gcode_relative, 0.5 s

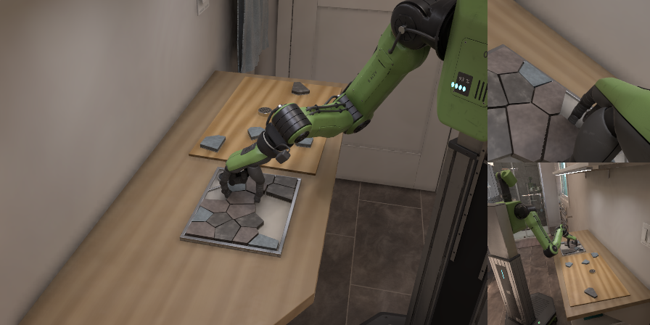R 394 -341 21, 0 0 -100, 67 -75 0, 37, tips 15 11 124, 15 81 125, 7 45 63, -10 43 56. Base. Camera 960 480 732, -48 -70 -53, -82 57 1

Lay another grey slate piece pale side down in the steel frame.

G91 G1 X0.0 Y0.0 Z0.0 A0.0 B0.0 C0.0 S46.2
M100 (thumb) -0.6 -15.8 0.6
M100 (index) -0.7 15.9 0.7
M100 (middle) 0.0 -0.5 5.6
M100 (ring) 0.0 -1.5 4.6
